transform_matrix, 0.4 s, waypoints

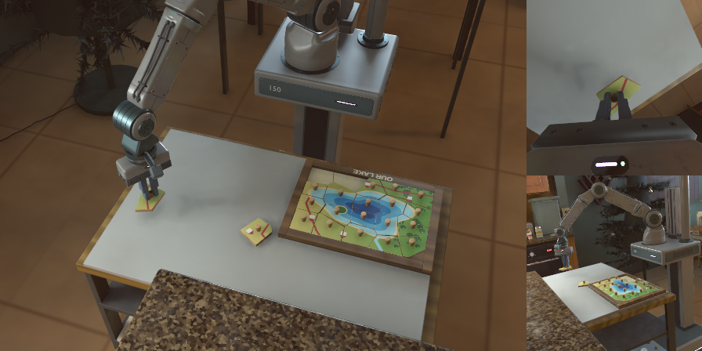R 603 -238 858, 0 0 -100, 81 -58 0, 11. Base. Camera 1380 306 1864, -66 -22 -72, -32 95 0
matrix: 0.582 0.813 0.001 0.603 0.813 -0.582 0.003 -0.238 0.003 -0.001 -1.000 0.858; gripper: 0.011
base: 0.000 0.000 0.000

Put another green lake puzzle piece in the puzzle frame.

matrix: 0.872 0.490 0.007 0.547 0.490 -0.872 -0.001 -0.129 0.006 0.004 -1.000 0.868; gripper: 0.000
